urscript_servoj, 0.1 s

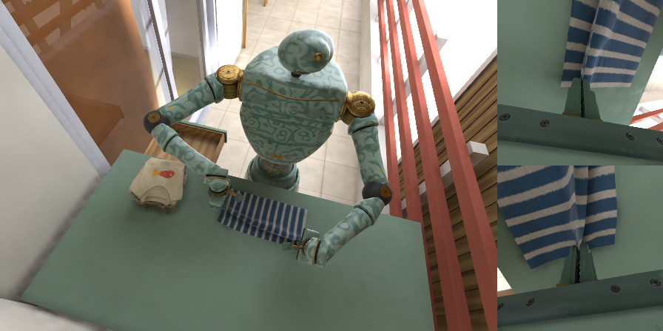R joints 89 44 -99 114 103 -86 8, 436 -158 842, 1 11 -99, 100 -3 0, 3. L joints 76 27 -76 69 -130 123 88, 496 166 833, -43 -15 -89, -90 4 43, 2. Torso joints 286. Base. Camera 886 12 1811, -57 -11 -82, -25 97 5
servoj([1.5523, 0.7674, -1.7301, 1.9844, 1.7913, -1.4946, 0.1421]) # right
rq_move(248) # right
servoj([1.3211, 0.4729, -1.3213, 1.1988, -2.2742, 2.1509, 1.5273]) # left
rq_move(251) # left
set_torso([0.286])
set_base([0.000, 0.000, 0.0000])

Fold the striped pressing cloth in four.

servoj([1.5483, 0.7604, -1.7282, 1.9703, 1.7889, -1.4917, 0.1343]) # right
rq_move(254) # right
servoj([1.3310, 0.4456, -1.3396, 1.1393, -2.2701, 2.1599, 1.4964]) # left
rq_move(250) # left
set_base([0.000, 0.000, -0.0003])
